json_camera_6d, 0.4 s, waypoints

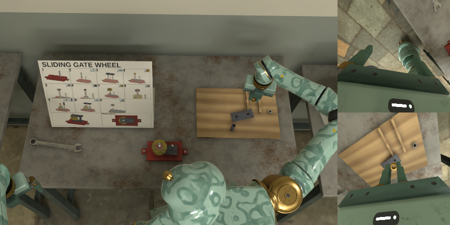R 335 -57 1434, 0 43 90, 96 24 -12, 16. L -438 255 1081, 0 45 90, 84 -48 24, 110. Base. Camera 2222, 0 -44 -90
{"right": {"position": [0.335, -0.057, 1.434], "rotation": [0.266, -0.869, 0.417, 0.964, 0.239, -0.116], "gripper": 0.016}, "left": {"position": [-0.438, 0.255, 1.081], "rotation": [-0.536, -0.756, 0.377, 0.845, -0.480, 0.237], "gripper": 0.110}, "base": [0.000, 0.000, 0.000]}

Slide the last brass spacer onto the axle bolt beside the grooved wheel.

{"right": {"position": [0.203, -0.001, 1.406], "rotation": [-0.015, -0.898, 0.440, 1.000, -0.011, 0.012], "gripper": 0.000}, "left": {"position": [-0.438, 0.255, 1.081], "rotation": [-0.536, -0.756, 0.376, 0.844, -0.481, 0.236], "gripper": 0.110}, "base": [0.000, 0.000, 0.000]}
